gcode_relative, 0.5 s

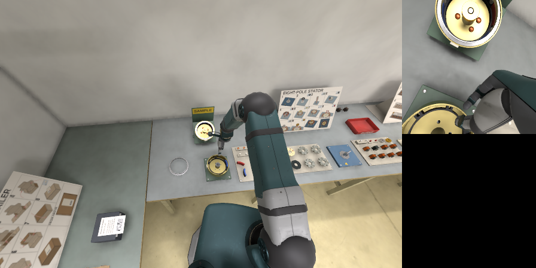R 495 194 884, -60 -2 -80, 80 4 -60, 6, tips 16 32 125, 16 62 125, 6 44 71. Base. Head 14 55. Camera 10 191 1758, 56 14 -82, 24 -97 0

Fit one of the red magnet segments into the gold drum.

G91 G1 X-0.5 Y0.0 Z14.2 A0.0 B0.0 C0.0 S6.6
M100 (middle) 0.1 -0.1 2.4
